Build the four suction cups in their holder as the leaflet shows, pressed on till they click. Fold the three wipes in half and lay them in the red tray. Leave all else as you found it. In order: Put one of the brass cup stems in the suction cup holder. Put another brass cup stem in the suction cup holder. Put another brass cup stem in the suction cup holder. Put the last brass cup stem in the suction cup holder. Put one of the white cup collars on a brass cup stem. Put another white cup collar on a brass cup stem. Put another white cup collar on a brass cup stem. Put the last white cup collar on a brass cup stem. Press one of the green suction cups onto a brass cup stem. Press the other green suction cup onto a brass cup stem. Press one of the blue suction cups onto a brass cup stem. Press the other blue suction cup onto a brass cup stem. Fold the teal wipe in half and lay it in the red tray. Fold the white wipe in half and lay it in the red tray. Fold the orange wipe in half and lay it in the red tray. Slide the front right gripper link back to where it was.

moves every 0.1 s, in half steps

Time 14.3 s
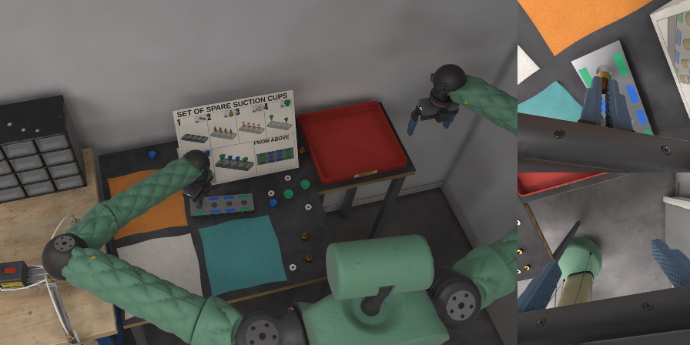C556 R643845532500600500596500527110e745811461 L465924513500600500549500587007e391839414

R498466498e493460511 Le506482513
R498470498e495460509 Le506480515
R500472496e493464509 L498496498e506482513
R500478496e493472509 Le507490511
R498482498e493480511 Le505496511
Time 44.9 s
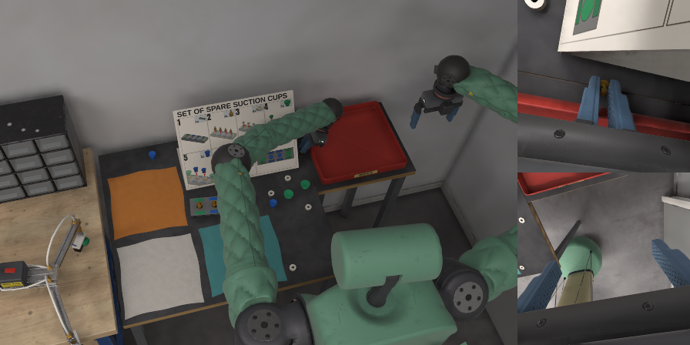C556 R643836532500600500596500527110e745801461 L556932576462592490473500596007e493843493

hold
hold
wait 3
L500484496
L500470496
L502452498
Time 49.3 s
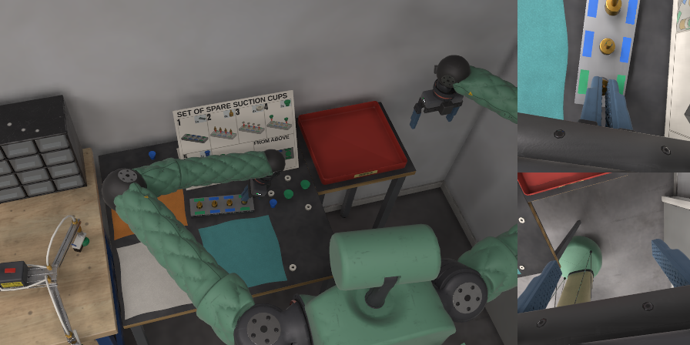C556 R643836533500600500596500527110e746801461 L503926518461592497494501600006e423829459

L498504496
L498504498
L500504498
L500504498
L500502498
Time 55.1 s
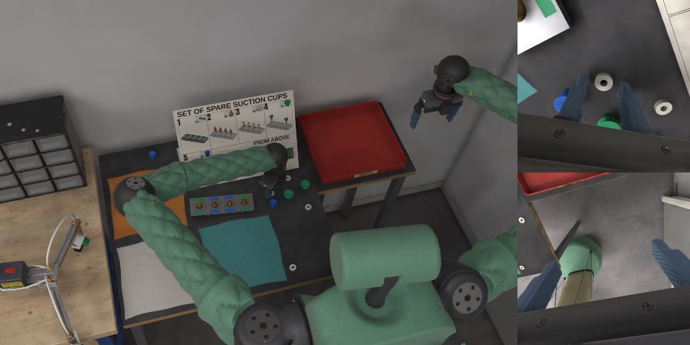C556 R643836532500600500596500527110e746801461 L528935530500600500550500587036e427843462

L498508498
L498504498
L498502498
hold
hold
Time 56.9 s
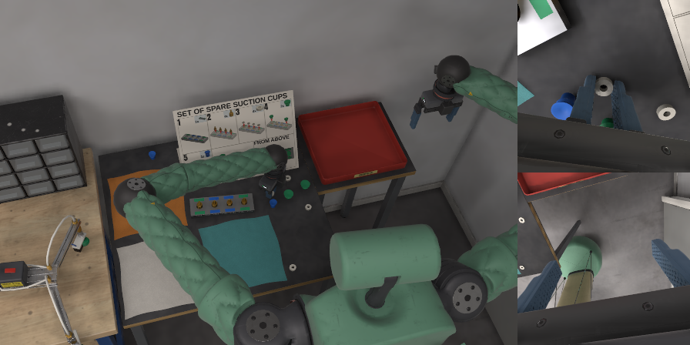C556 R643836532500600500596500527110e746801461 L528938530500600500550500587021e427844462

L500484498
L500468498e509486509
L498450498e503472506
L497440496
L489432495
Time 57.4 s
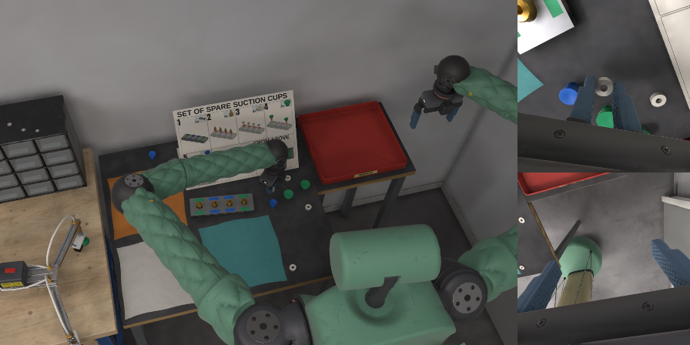C556 R643836532500600500596500527110e746801461 L528929530500600500550500587021e426838462

L475434491
L452450484
L434468480e460482463
L419486474e455492454
L411492473e452496448
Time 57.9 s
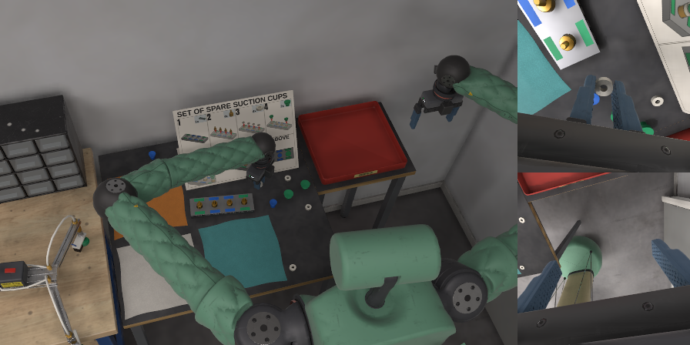C556 R643836532500600500596500527110e746801461 L514918526500600500550500587021e416832452

L409498473e454502446
L407498473e453498442
L409498473
L409498471
L409496473
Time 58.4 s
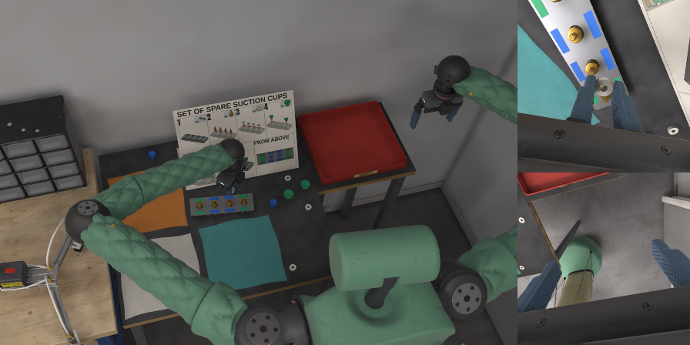C556 R643836532500600500596500527110e746802461 L490918520500600500550500587021e401831434

L413498473e466496446
L422498476
L432498480500500502500
L444498483
L456498485
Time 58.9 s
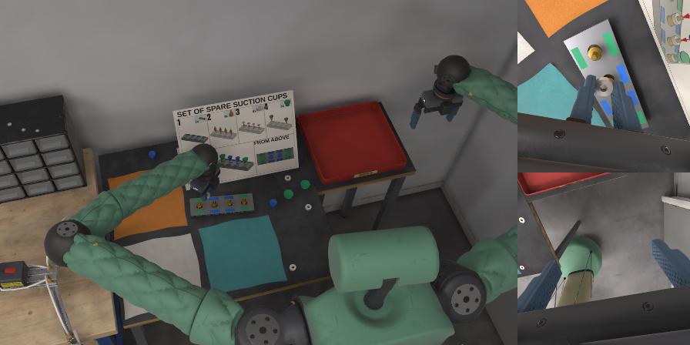C556 R643836532500600500596500527110e746802461 L470918514500600500550500587021e393830419

L467498488
L479500491
L488500497
hold
hold
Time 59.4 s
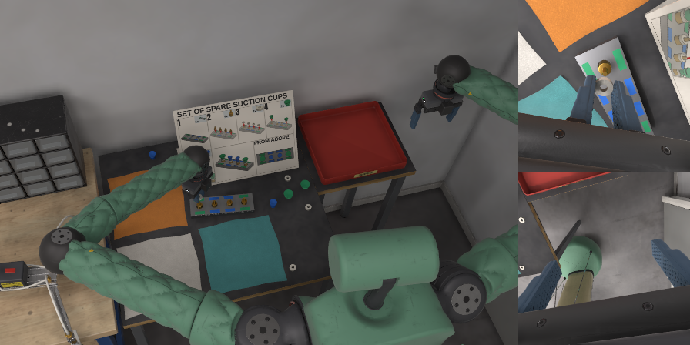C556 R643836532500600500596500527110e746802461 L465918513500600500550500587021e391831415

hold
L500500498
L500506498
L498510498500498498500
L498510498
L498510500
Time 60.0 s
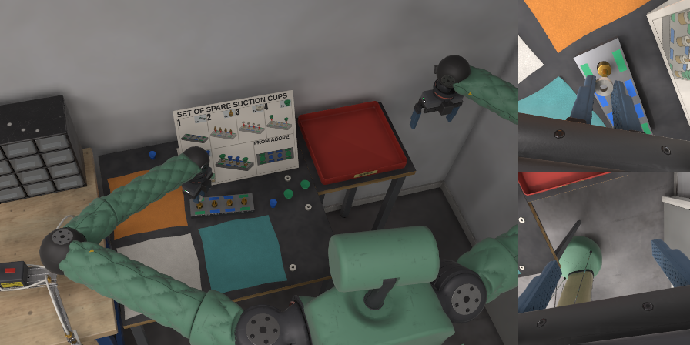C556 R643836532500600500596500527110e746802461 L465920513500600500549500587021e391832415

L498510500
L498510498
L498508498
L498508498
L500508498
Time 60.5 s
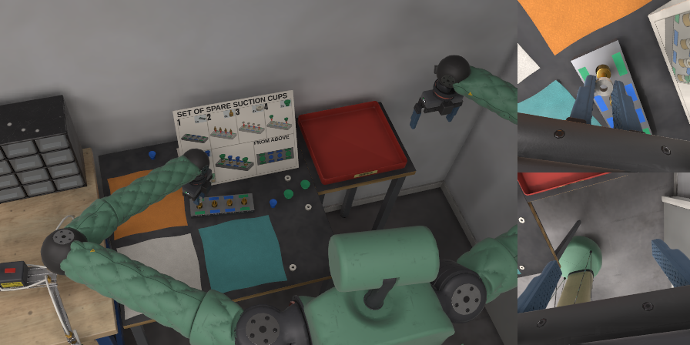C556 R643836532500600500596500527110e746802461 L465923513500600500549500587021e392833416

L500508498
L498506498
L498504498
L498504498
L500504496
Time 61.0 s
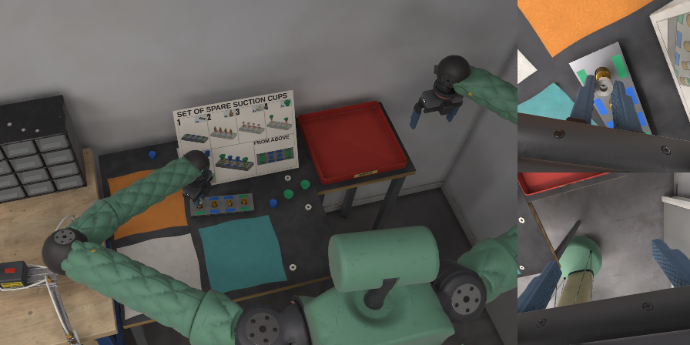C556 R643836532500600500596500527110e746802461 L465926513500600500549500587021e392834416

L500504496
L498504498
L498504498
L498504498
L500506498
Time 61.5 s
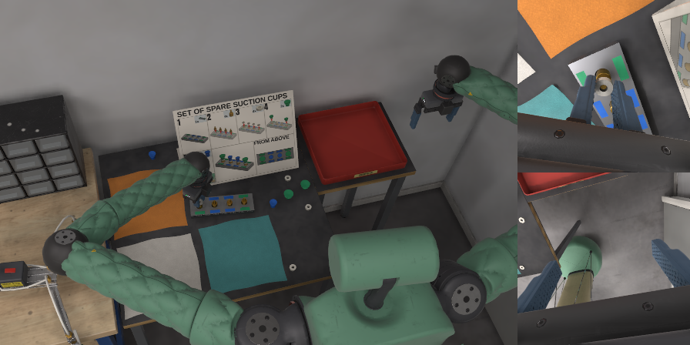C556 R643836532500600500596500527110e746802461 L465927513500600500549500587021e392835416

L500506498
L498506498
L498506498
L498506498
L498506498
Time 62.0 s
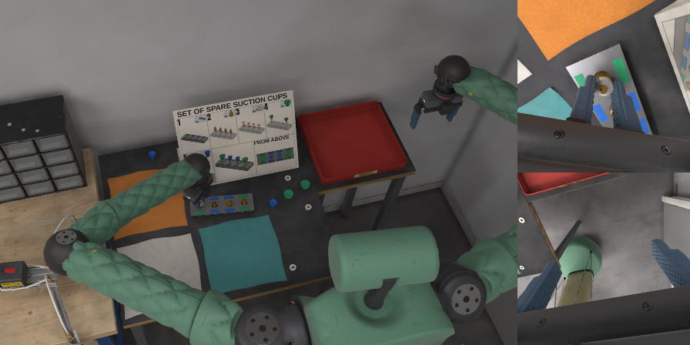C556 R643836532500600500596500527110e746802461 L465930513500600500549500587021e392836417

hold
hold
L498500498502500500513
L498498498
hold
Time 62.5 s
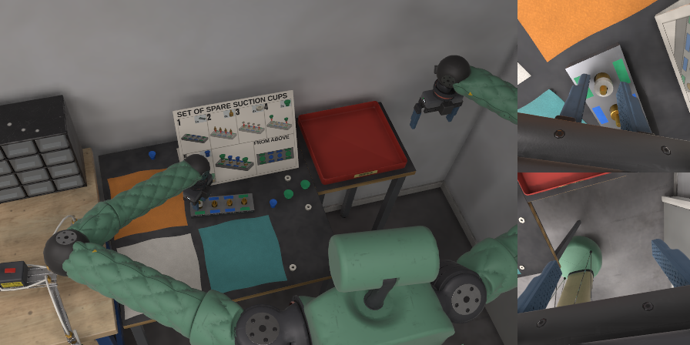C556 R643836532500600500596500527110e746802461 L465930513500600500549500587034e392837416

L500494496
L500486496e505492511
L500476498
L504466500500502500500
L512464503500504500500
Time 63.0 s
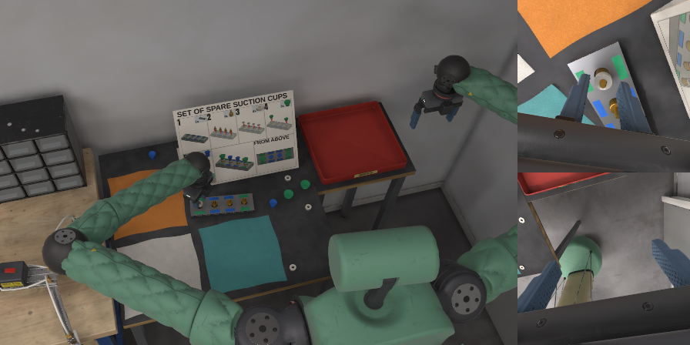C556 R643836532500600500596500527110e746802461 L466926513500600500549500587034e392834416

L533472512500508500500
L554482521500514500500
L571490529500518500500e539502573
L579496532500520500500e543500578
Re493498511 L583498532500522500500e546504582
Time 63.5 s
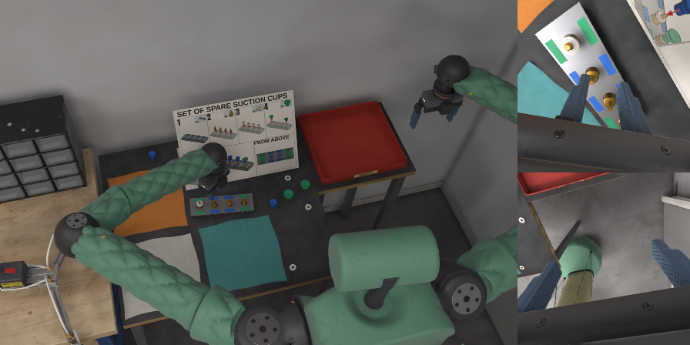C556 R643836533500600500596500527110e746802461 L481922520500600500560500580034e399833429

L582498534500522500500e553510579
L584494534500522500500e553504577
L583500530502522500500e557510575
L583498532502522500500e558512572
L582492536500522498500e564506572
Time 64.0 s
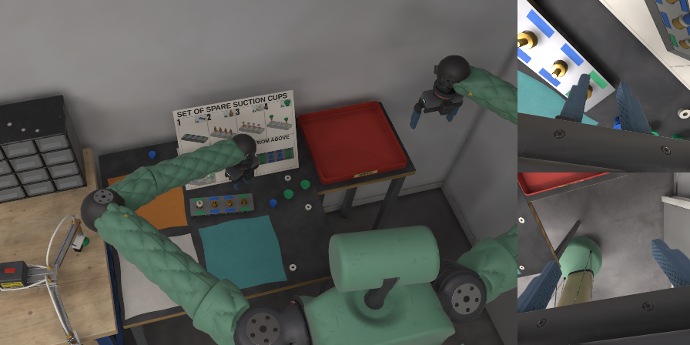C556 R643836533500600500596500527110e746802461 L503922530499600501575500566034e412833448

L581500532500522498500e564512568
L580496534502522500500e566510567
L585498532502522500500e572514567
L583496532500522500500e573508563
L582496534500522500500
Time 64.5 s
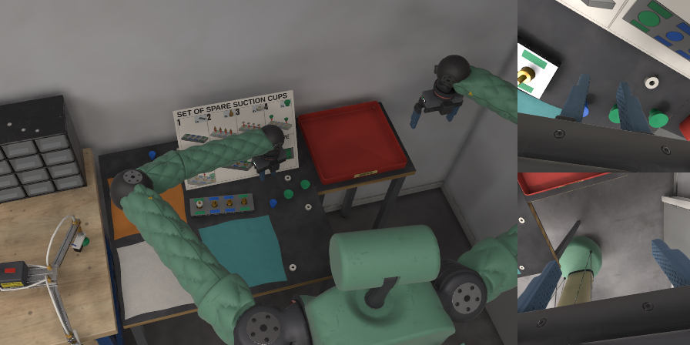C556 R643836533500600500596500526110e746802461 L526922539500600500587500549034e429834464

L581498532502520500503
L569504527502518498500
L558512521500516498500e563518542
L533528512500510500500
L515540506
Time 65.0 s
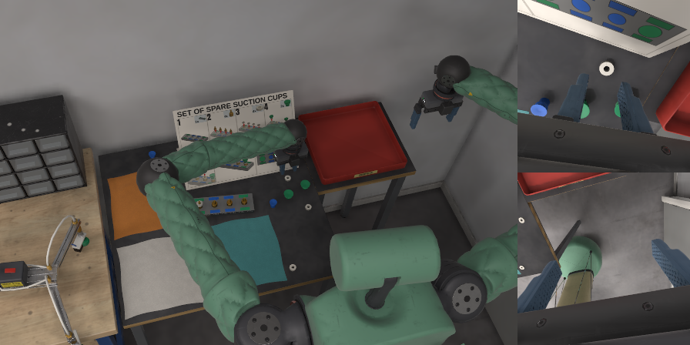C556 R643836533500600500596500527110e745802461 L543925546500600500594500535037e443837474

L502544500
L498540498
L498532496
L500522498
L500514498
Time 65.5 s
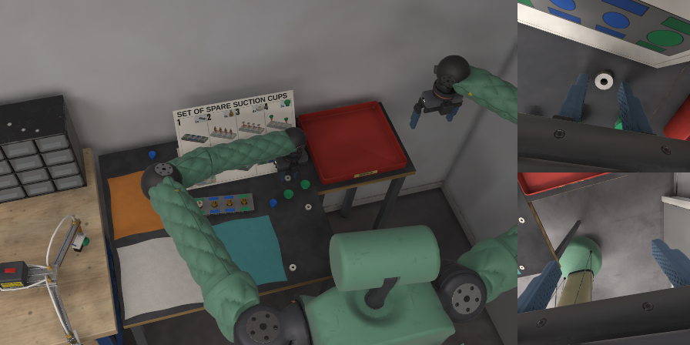C556 R643836532500600500596500527110e745802461 L543936547500600500594500535037e445844475

L498508498
L498504498
L498502498
L498500498
L498498498500500500463
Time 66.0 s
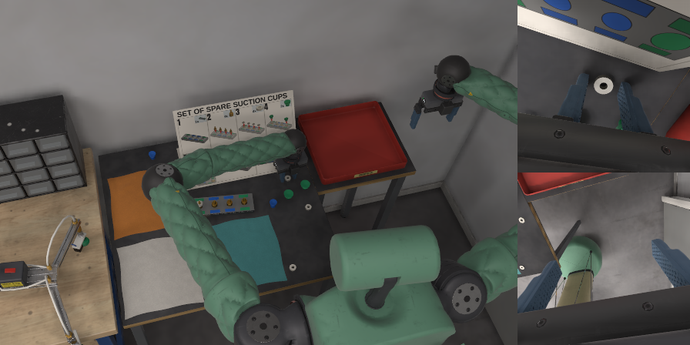C556 R643836532500600500596500526110e745802461 L543938547500600500594500535037e445845475

hold
hold
hold
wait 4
Re495488509 L498484498e509496505
L498470498e506486503
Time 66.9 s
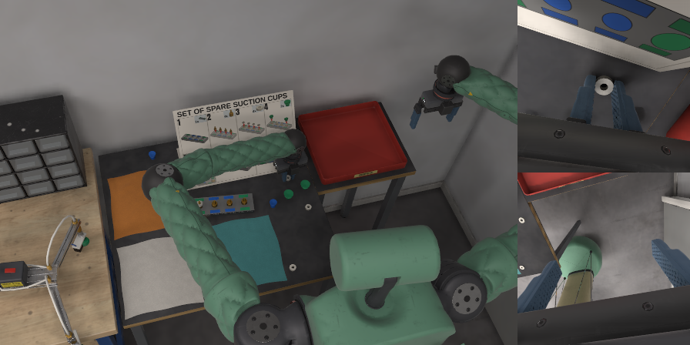C556 R643836533500600500596500526110e745802461 L543937547500600500594500535021e445844475

L498452498e505480505
L499444494e500480502
L491430493500498500500e494470499
L479430487500494500500
L458450479500488500500
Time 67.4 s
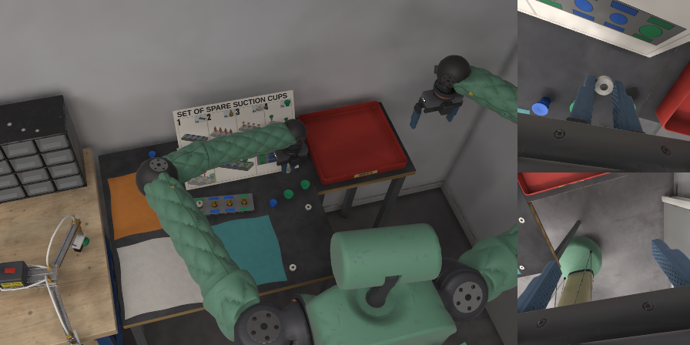C556 R643836533500600500596500527110e746801461 L541922546500600501593500537021e441835473

L441468471500484500500
L426484463500478500500
L418494458500476498500e445498457
L417498456498474498500
L417498456498474500500
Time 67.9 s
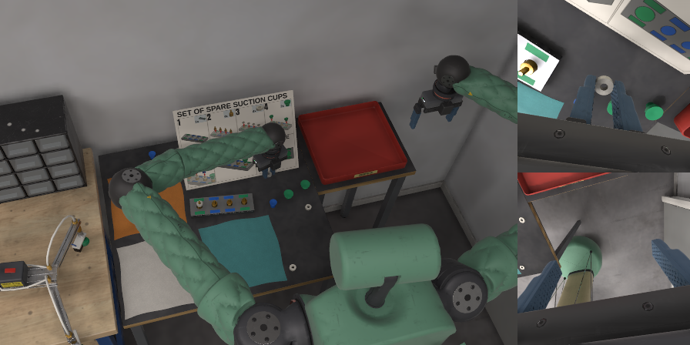C556 R643836532500600500596500527110e746801461 L522918536501600501584499554021e424833461

L417498458500474500500
L417498458500474500500e444500443
L415498455500474500500e452496446
L415498455500474500500
L418498458500476500500
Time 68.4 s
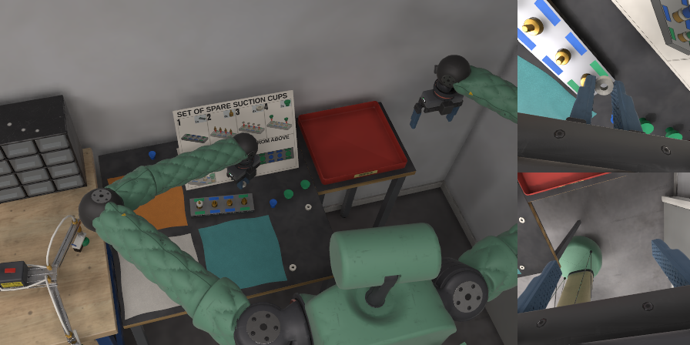C556 R643836532500600500596500527110e746800461 L500918525500600501569499573021e408832443

L422500460498476500500
L430496465498478500500e464500449
L437498468500482500500e471498454
L449498474500486500500e476500463
L458496477500488500500
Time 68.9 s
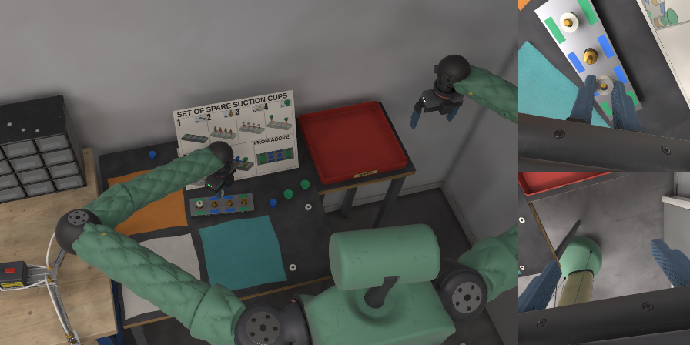C556 R643836533500600500596500527110e746801461 L483918517501600501554499584021e398831427

L470504480500490502500
L481496490500494500500
L489500495
hold
hold
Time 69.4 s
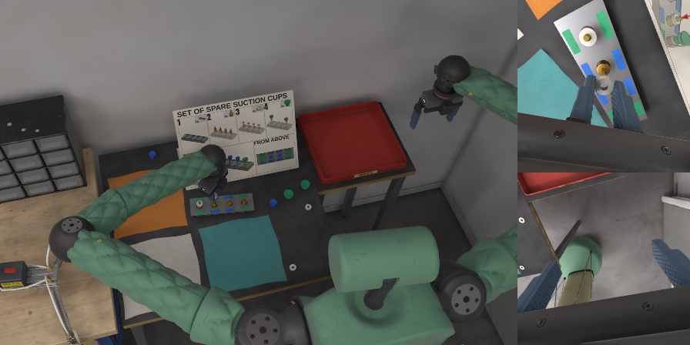C556 R643836533500600500596500527110e746802461 L478919515501600500550499587021e395832423

hold
hold
L498498496
L498504496
L498508496500498502500
L500510498
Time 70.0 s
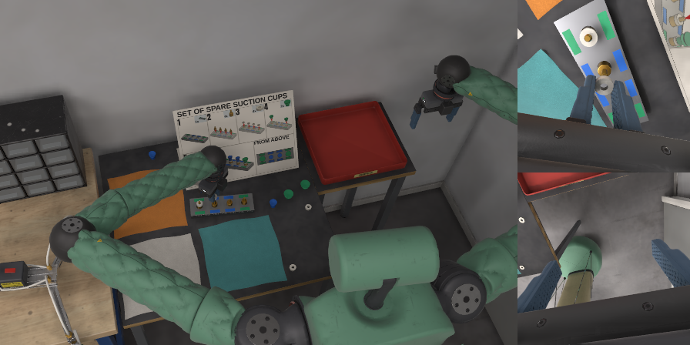C556 R643836532500600500596500527110e746802461 L478920514500600500549500587021e395832423

L500508498
L500510496
L498510496
L498508496
L498506498
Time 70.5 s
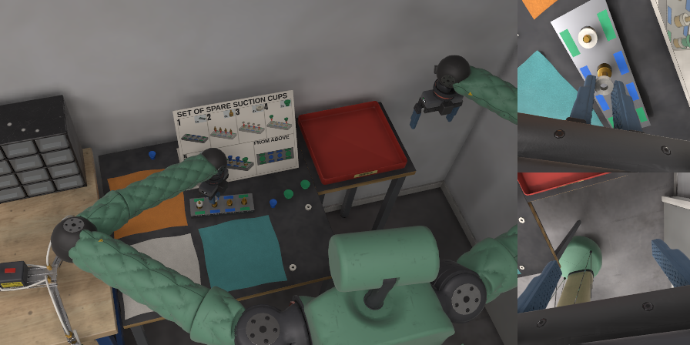C556 R643836532500600500596500527110e746802461 L478923514500600500549500587021e396834424

L500508498
L500508498
L498506498
L498504498
L498504496
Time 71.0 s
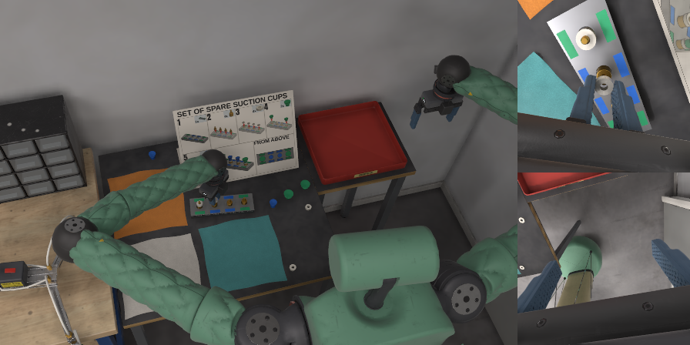C556 R643836533500600500596500526110e746802461 L479925514500600500549500587021e396835424

L498504496
L498504498
L498502498
L498504498
L498506498
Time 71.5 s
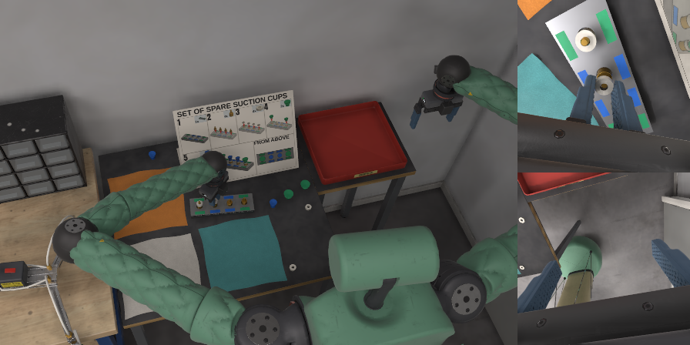C556 R643836532500600500596500527110e746802461 L478927514500600500549500587021e396836425

L500506498
L500506498
L498506498
L498506496
L498506496
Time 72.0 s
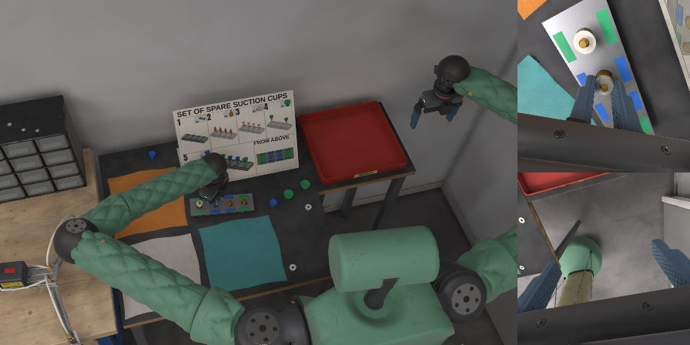C556 R643836532500600500596500527110e746802461 L479929514500600500549500587021e396837425

L498506498
hold
hold
L498498498500500500513
hold
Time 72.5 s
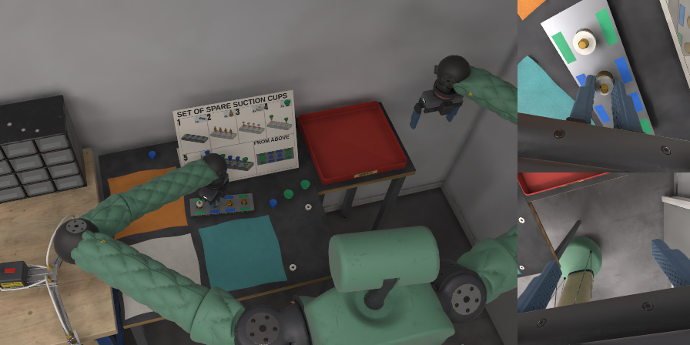C556 R643836532500600500596500527110e746802461 L478930514500600500549500587021e396837425

hold
L498496498
L500486498e503490508
L500476496
L504466497
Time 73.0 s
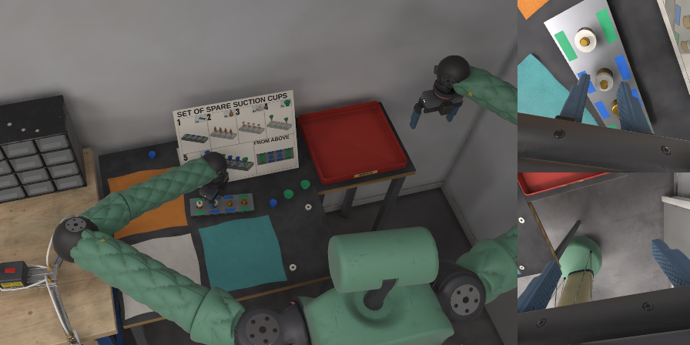C556 R643836533500600500596500526110e746803461 L479927514500600500549500587034e396835425

L512462497
L534472500
L555484499
L575492499e537504559
L585496500e541504563
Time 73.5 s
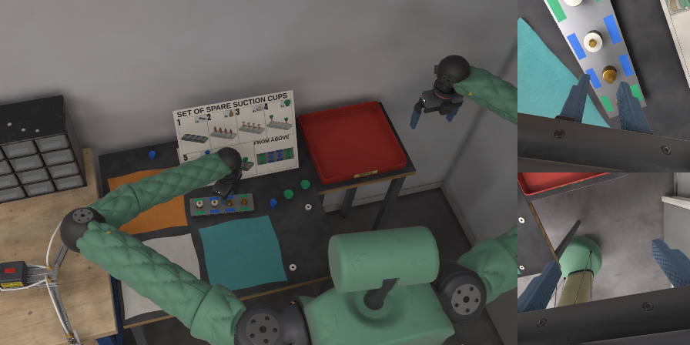C556 R643836533500600500596500527110e746802461 L492922515499600500549500587034e400834431

L591496501e546506568
L589500499e548514566
L589494501e549508564
L585496500e551508563
L589498499e557510565
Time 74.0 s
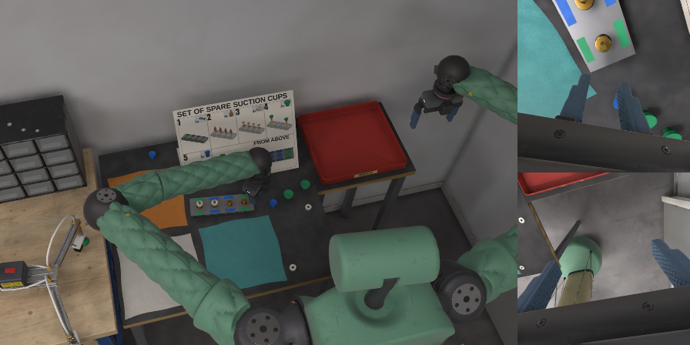C556 R643836532500600500596500527110e745802461 L516922515499600500549500587034e412835447

L589498501
L589500499
L589496501
L587496500e562510556
L587496500500500498500e570510557
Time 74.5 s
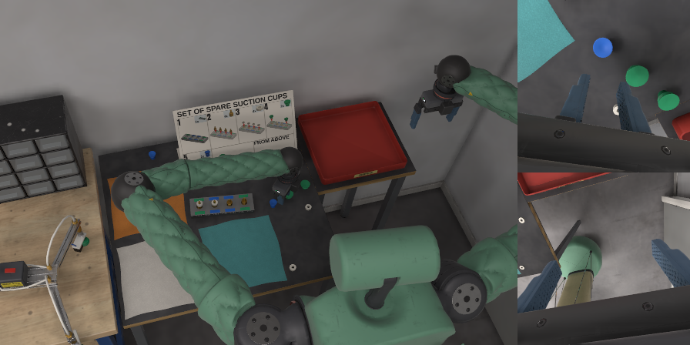C556 R643836533500600500596500526110e745802461 L540922516499600500549500587034e427837463

L587496498e572510555
L587500498500500498503e570516551
L575506499e567518544
L559514499
L534528498
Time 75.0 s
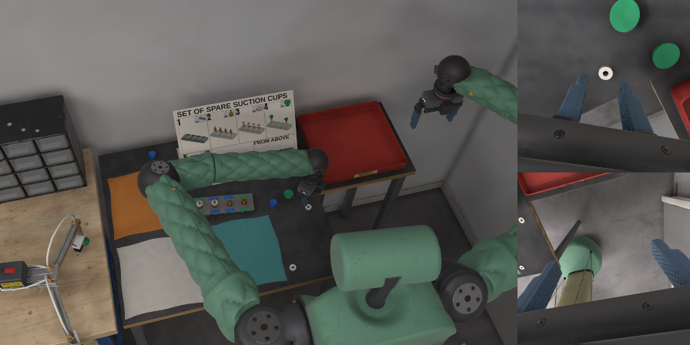C556 R643836533500600500596500527110e745802461 L560924517500600500549500587037e443839474

L514542498
L500544498
L498540498
L500530496
L500520496e511512505
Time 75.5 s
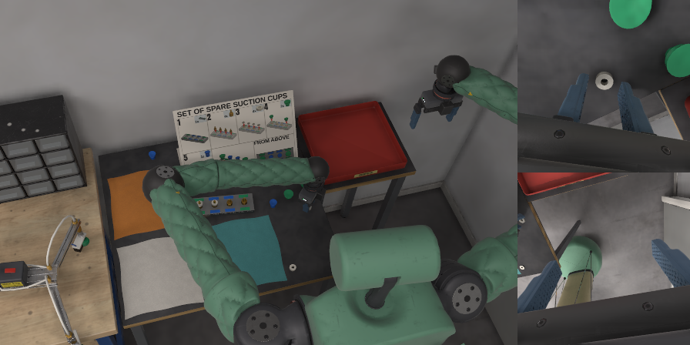C556 R643836532500600500596500527110e745802461 L561935516500600500549500587037e445847475

L500514498
L498510498
L498504498
L496500498
L498500498
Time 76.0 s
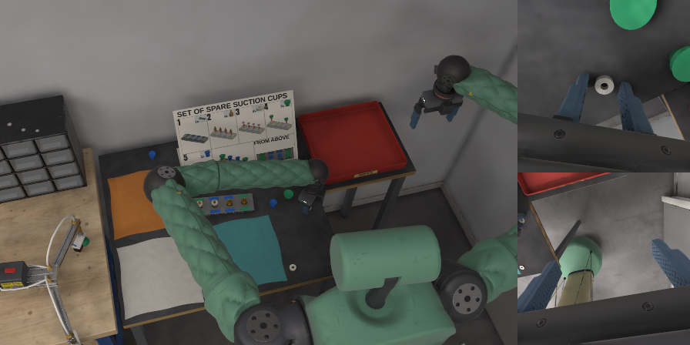C556 R643836532500600500596500526110e745802461 L560937516500600500549500587037e446847475

L498498498500500500463
hold
hold
hold
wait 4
L500486498
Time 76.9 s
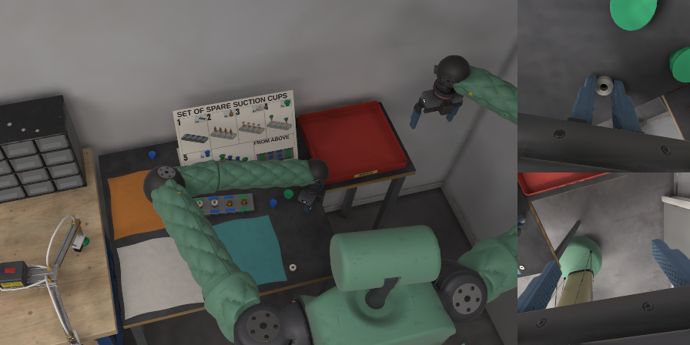C556 R643836532500600500596500527110e745802461 L560938516500600500549500587019e446847475

L500470498
L498454498
L496442498
L490434497e498466502
L480434498e490464497
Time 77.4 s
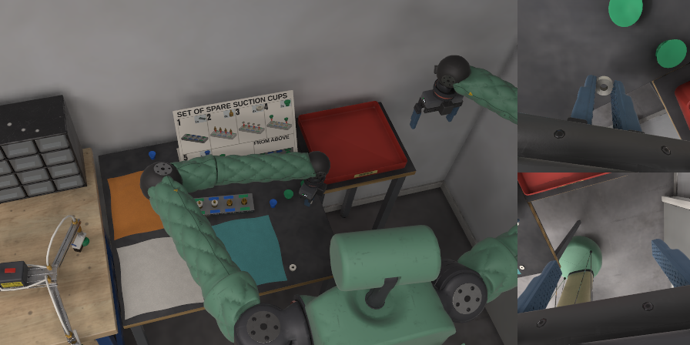C556 R643836532500600500596500527110e745802461 L560926516500600500549500587019e444841475

L462448497e472472484
L442466497
L424482497
L412492497
L408498497e443496455
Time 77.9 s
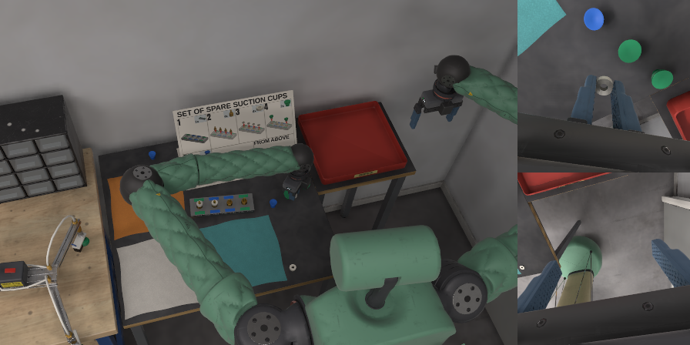C556 R643836532500600500596500527110e745802461 L544918516501600500549500587019e430836465

L412498497e451494458
L409496499500500502500e447494453
L412498497e451498454
L409496499e450498450
L410498497e454498450
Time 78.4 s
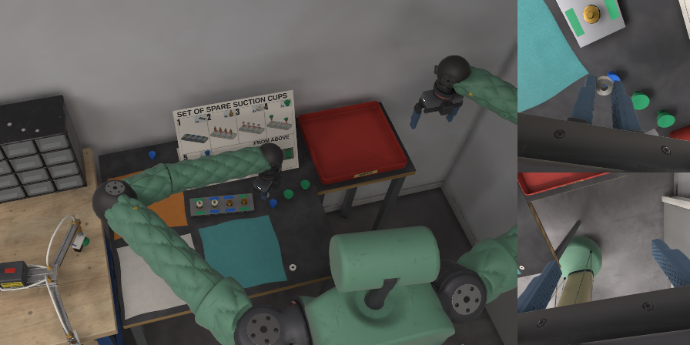C556 R643836532500600500596500526110e745803461 L520918516500600500550500587019e415834451

L412496497
L416496498
L426496497
L434498498
L446498497e483498476
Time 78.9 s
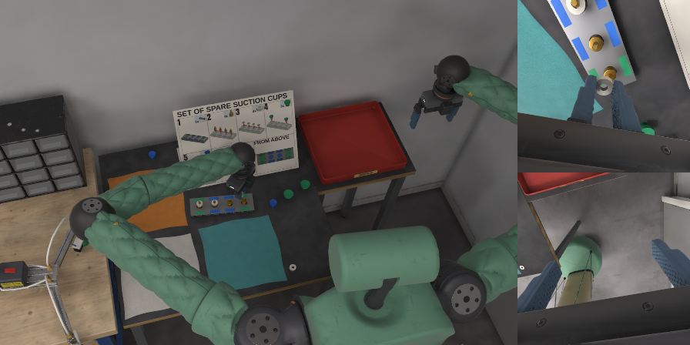C556 R643836532500600500596500527110e746802461 L499918516500600500549500587019e404833437

L456498499
L466498498
L480502498
L490500497502500500500
L494500497
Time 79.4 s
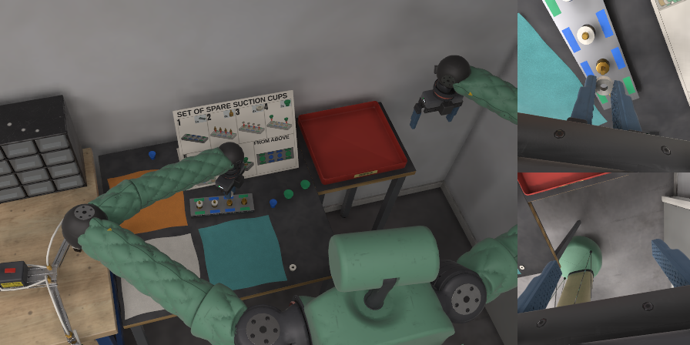C556 R643836532500600500596500527110e746802461 L492918516500600500550500587019e401832433

hold
L498498498
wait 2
L498500498
L498504496
L500508496498502500500
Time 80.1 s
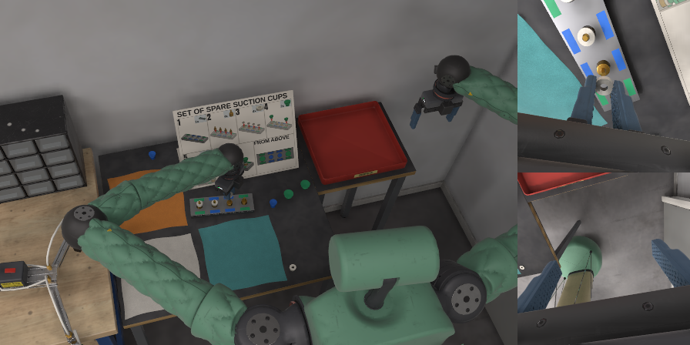C556 R643836532500600500596500527110e746802461 L491919516500600500550500587019e401833433

L500510496
L498510498500500500500
L498508498
L498508496
L498508496
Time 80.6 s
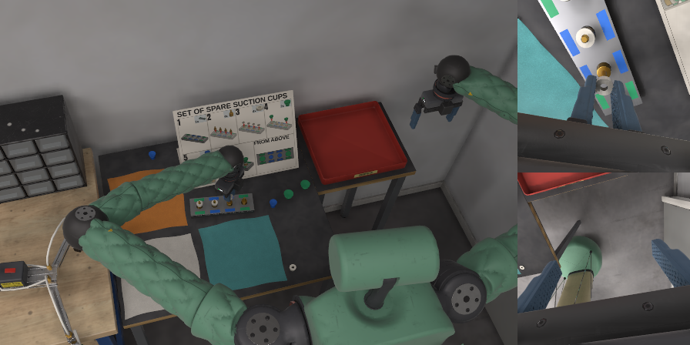C556 R643836532500600500596500527110e746802461 L491922516500600500550501587019e401834433

L498510498
L500508498
L500508498
L500506498
L498504498
